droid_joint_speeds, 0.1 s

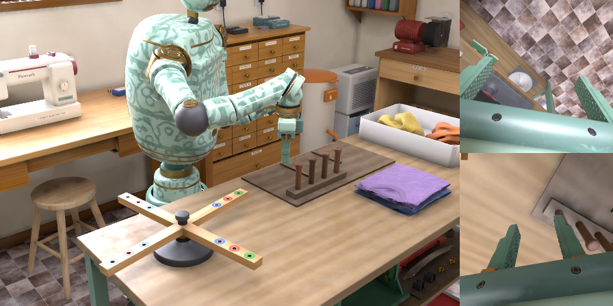R joints 77 60 -63 110 127 -126 84, 463 -313 956, 0 -1 -100, -13 99 -1, 46. L joints 13 -6 23 111 53 -148 34, 377 339 735, 0 0 -100, 0 100 0, 110. Torso joints 290. Base. Camera 665 -1674 1552, -24 89 -40, 97 26 0

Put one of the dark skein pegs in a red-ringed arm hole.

[0.12, -0.49, -0.18, -0.32, -0.09, -0.08, 0.10, 0.58, 0.00, 0.00, 0.00, 0.00, 0.00, 0.00, 0.00, 0.00, 0.000, 0.000, 0.000, 0.00]
